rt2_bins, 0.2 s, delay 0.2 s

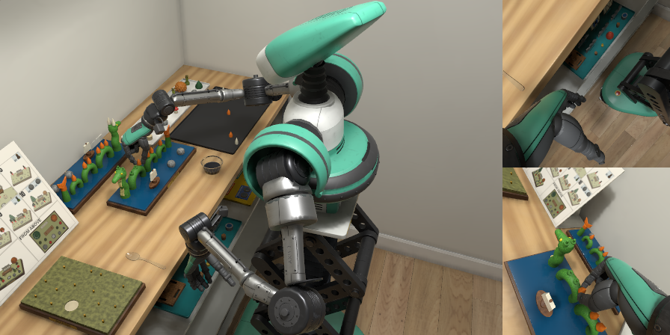R 574 4 91, -1 -1 -100, 86 51 -2, 3, tips 15 33 125, 16 56 126, 6 45 65, -10 42 57, -22 41 52. L 180 268 -28, -61 10 -79, -74 26 61, 96, tips 15 12 123, 21 -106 124, 4 -106 125, -13 -107 122, -28 -104 102. Base. Camera -190 1032 1035, 27 -74 -62, -94 -35 1

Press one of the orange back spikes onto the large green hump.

0 128 128 129 128 128 128 255 128 128 128 128 128 128 128 128 128 128 128 128 128 128 128 128 128 128 128 128 128 0 128 128 128 128 128 128 128 128 128 128 128 128 128 128 128 128 128 128
